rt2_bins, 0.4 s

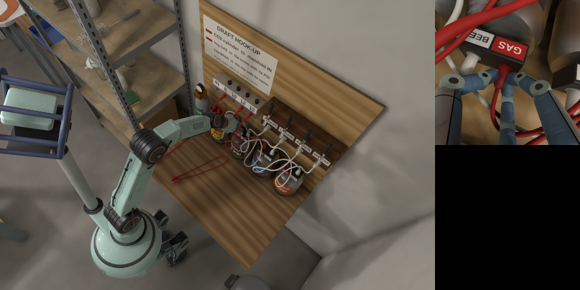R 660 -56 249, 66 -18 -73, 29 96 3, 6, tips 0 -23 144, 5 2 147, -4 2 147. Base. Camera 4 -505 1444, 36 33 -87, 68 -74 0

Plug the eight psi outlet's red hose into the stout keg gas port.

0 128 128 132 128 128 128 188 128 128 128 128 128 128 128 128 128 128 128 128
